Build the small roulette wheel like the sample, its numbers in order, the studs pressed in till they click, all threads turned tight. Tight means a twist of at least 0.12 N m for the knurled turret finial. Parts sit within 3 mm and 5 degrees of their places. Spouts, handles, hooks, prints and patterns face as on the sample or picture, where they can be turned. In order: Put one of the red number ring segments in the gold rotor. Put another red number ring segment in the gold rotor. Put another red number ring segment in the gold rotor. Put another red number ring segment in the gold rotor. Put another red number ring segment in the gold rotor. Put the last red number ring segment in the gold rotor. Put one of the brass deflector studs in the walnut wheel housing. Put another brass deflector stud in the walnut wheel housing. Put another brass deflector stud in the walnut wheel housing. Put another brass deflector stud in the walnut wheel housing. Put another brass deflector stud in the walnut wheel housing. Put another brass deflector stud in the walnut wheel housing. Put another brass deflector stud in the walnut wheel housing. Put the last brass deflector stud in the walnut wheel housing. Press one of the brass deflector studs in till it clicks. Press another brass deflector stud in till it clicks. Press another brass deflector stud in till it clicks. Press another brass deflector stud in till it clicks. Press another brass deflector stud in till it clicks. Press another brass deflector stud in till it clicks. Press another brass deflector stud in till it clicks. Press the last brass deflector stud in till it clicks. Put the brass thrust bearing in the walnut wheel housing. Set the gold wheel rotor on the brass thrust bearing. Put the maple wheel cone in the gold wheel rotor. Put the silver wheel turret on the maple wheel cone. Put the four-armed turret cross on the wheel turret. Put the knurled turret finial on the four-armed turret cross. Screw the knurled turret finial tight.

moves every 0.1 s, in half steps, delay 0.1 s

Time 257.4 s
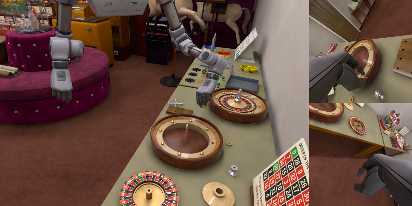C531 R401615448469593521541533415010t515529624i522564626m505544574r489540566l473538559e377579531 L566640472517596480576501565000t514464624i521442625m505455563r488457555l472460551e538582563

L503504397466486485500
L502508399466486485500
L501512400466488485500
L502516406466488485500
L502522409466486485500
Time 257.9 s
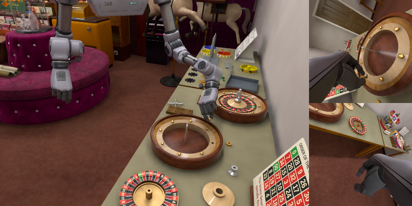C531 R401615448469593521541533415010t515529624i522564626m505544574r489540566l473538559e377579531 L568641444532583454569513571000t514464624i521442625m505455563r488457555l472460551e528586547

L500530420467486486500
L500538436472488487500
L501542464482492491500
L501542486491496495500
L498532499
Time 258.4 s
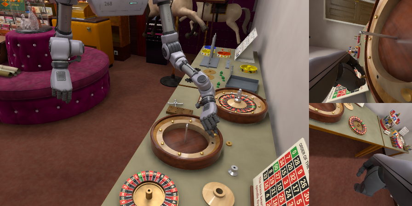C531 R401615448469593521541533415010t515529624i522564626m505544574r489540566l473538559e377579531 L569649427545567441563523574000t514464624i521442625m505455563r488457555l472460551e527585535

L500520500t504489497i499512496
Lt504493498i499508497
Lt503495499i499506498m500500501r500500501
Lr500500502l500500501
Lm500500502r500501502
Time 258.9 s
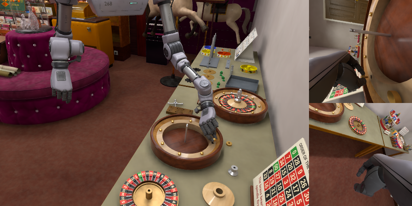C531 R401615448469593521541533415010t515529624i522564626m505544574r489540566l473538559e377579531 L569652427545566440563524574001t516465624i521442626m505455564r488457556l472460551e528585534

Lr500501502l500500502
hold
hold
L499506504
L498510506
L499510504
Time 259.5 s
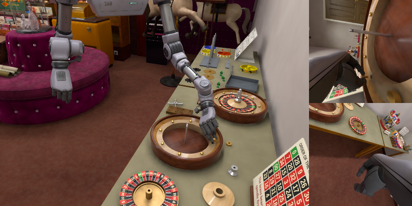C531 R401615448469593521541533415010t515529624i522564626m505544574r489540566l473538559e377579531 L569653428545567440563523574001t516465625i521442626m505455565r488458558l472460553e528585534

L500508500
L500506497
L500506497
L500504500
hold
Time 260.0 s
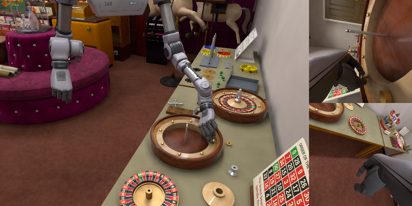C531 R401615448469593521541533415010t515529624i522564626m505544574r489540566l473538559e377579531 L568655428545566440563524574001t516465625i521442626m505455565r488458558l472460553e528584533

L497504503
L497506503
L497506503t500494498m500501501l500501500
L499506502
hold
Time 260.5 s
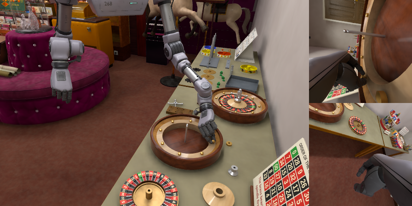C531 R401615448469593521541533415010t515529624i522564626m505544574r489540566l473538559e377579531 L568656428545566440563524574001t515465624i521442626m505456566r488458558l472461553e529584533

hold
Lt502493498i499508497
Lt502492498i499509497m500499499r500500499l500499499
Lt502493498i499507497
Lt501498499i500502499m500500499l500500499
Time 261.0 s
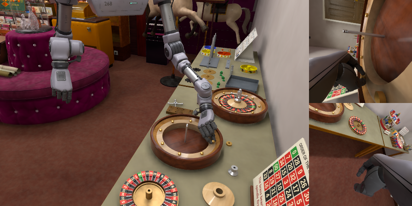C531 R401615448469593521541533415010t515529624i522564626m505544574r489540566l473538559e377579531 L568656428545566440563524574000t514464624i521442626m505456566r488458558l472461553e529584533

Lt500501500i500499500m500501501r500500501l500501501
Lr500500501
Lt500502500i500499500
hold
Lt500505500i500497500
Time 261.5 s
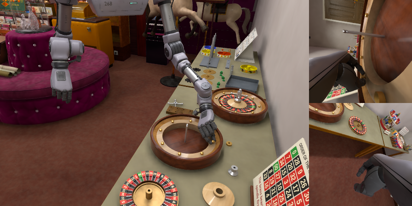C531 R401615448469593521541533415010t515529624i522564626m505544574r489540566l473538559e377579531 L568657428545567440563524574002t514465624i522440626m505457566r488458558l473461553e529584533

Lt501506501i500496500
Lt501507501i500497500
hold
Lt501506501
hold
Lt502505501
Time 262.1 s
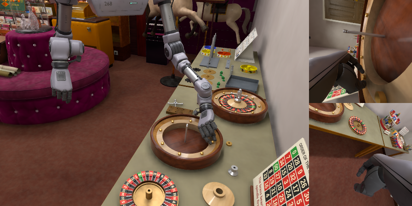C531 R401615448469593521541533415010t515529624i522564626m505544574r489540566l473538559e377579531 L568656428545566440563523574009t514470624i522436626m505457566r488458558l473461553e529584533

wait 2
L500486503
L500470503
L500464500t501500500m500500502r500501502l500500501
L500464497t500497500m500500505r500501505l500501504
L498470499m500500506r500501505l500501504
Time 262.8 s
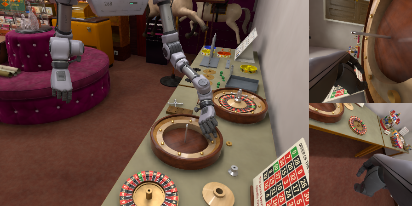C531 R401615448469593521541533415010t515529624i522564626m505544574r489540566l473538559e377579531 L568650428545567440563523574011t516473625i522436626m505457568r489459560l473462555e526586536

L500478500m500500505r500501505l500501504
L500488500
Lm500500502r500500502l500500502
hold
hold
Lt504498500i500495501m500500501
